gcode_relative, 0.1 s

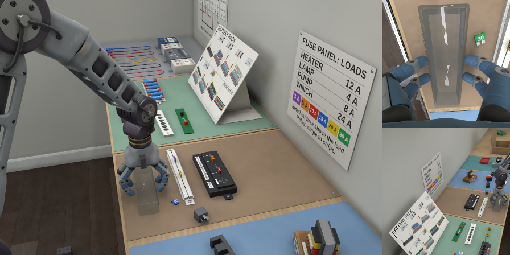R 718 -175 25, 1 0 -100, 45 -89 0, 61, tips 18 -39 140, 18 38 141, -18 38 141, -18 -38 141. Base. Camera 13 -491 681, 83 21 -52, 24 -97 -1

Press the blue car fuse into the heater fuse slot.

G91 G1 X-0.2 Y-0.1 Z-0.8 A0.0 B0.0 C0.0 S55.3
M100 (thumb) 0.0 1.0 -0.9
M100 (index) 0.0 -1.7 -2.4
M100 (middle) 0.0 -1.7 -2.4
M100 (ring) 0.0 1.7 -2.4
